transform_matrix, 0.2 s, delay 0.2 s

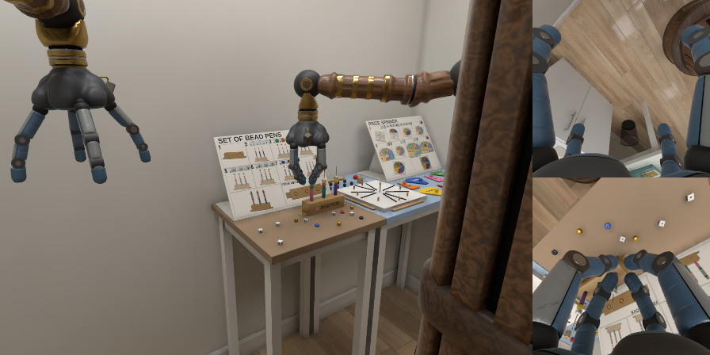R 533 1 951, -1 0 -100, 97 26 -1, 20, tips 0 -20 179, 20 0 179, 0 20 179, -20 0 179. L 419 572 1090, 0 0 -100, 26 -97 0, 195, tips 0 110 179, 110 0 179, 0 -110 179, -110 0 179. Base. Camera -261 470 1225, 89 -37 -28, -39 -92 -2
right matrix: -0.256 0.967 -0.006 0.533 0.967 0.256 -0.004 0.001 -0.002 -0.007 -1.000 0.951; gripper: 0.020; thumb: 0.000 -0.020 0.179; index: 0.020 0.000 0.179; middle: 0.000 0.020 0.179; ring: -0.020 0.000 0.179
left matrix: 0.965 0.262 -0.002 0.419 0.262 -0.965 0.001 0.572 -0.002 -0.001 -1.000 1.090; gripper: 0.195; thumb: 0.000 0.110 0.179; index: 0.110 0.000 0.179; middle: 0.000 -0.110 0.179; ring: -0.110 0.000 0.179
base: 0.000 0.000 0.000

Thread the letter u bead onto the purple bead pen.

right matrix: -0.264 0.965 0.002 0.531 0.965 0.264 -0.002 0.006 -0.003 0.001 -1.000 0.876
left matrix: 0.965 0.262 -0.003 0.420 0.262 -0.965 0.001 0.572 -0.003 -0.001 -1.000 1.090
